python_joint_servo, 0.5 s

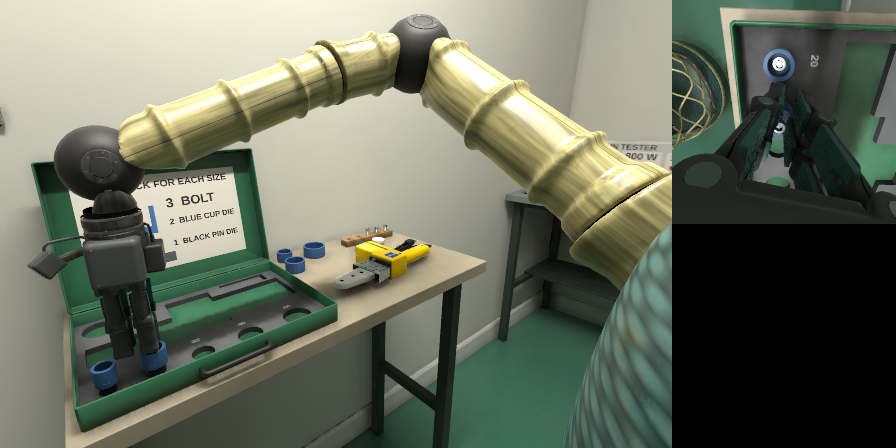R joints 127 19 62 104 -57 -70 10, 667 60 871, 0 1 -100, 87 -50 0, 12. Torso joints 406. Base. Camera 202 214 1142, 59 -76 -28, -79 -61 -2
arm.servo_j([2.222, 0.336, 1.075, 1.813, -1.002, -1.220, 0.171])
arm.gripper.move(0.012)
torso.move(0.406)
base.move(0.000, 0.000, 0.000)

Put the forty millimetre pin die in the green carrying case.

arm.gripper.move(0.027)
